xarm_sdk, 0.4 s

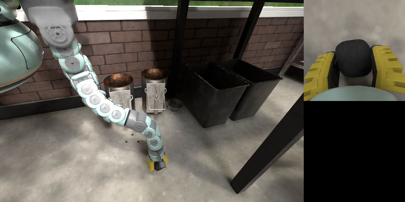R 523 -222 63, 7 -17 -98, -99 -16 -4, 46. Camera 378 -548 719, 25 76 -60, 95 -30 2
arm.set_servo_cartesian([523.1, -221.6, 63.5, -177.5, -10.1, -81.4])
arm.set_gripper_position(445)

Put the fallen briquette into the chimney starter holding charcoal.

arm.set_servo_cartesian([572.9, -192.9, 147.3, -173.4, -8.8, -85.7])
arm.set_gripper_position(358)
